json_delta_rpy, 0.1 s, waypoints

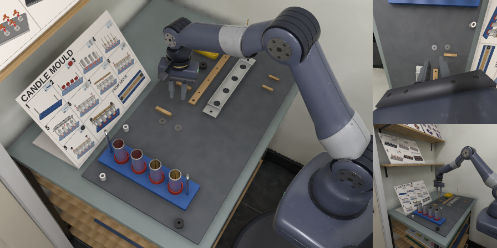R 596 39 168, -7 13 -99, 89 45 0, 24. Base. Camera 102 642 1166, 34 -44 -83, -79 -62 1

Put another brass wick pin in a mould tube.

{"arm": {"position": {"x": 21.0, "y": -27.1, "z": -0.9}, "rotation": {"roll": 0.7, "pitch": 0.0, "yaw": -9.0}}, "base": {"forward": 0.1, "left": -0.6, "turn_left": 0.0}}
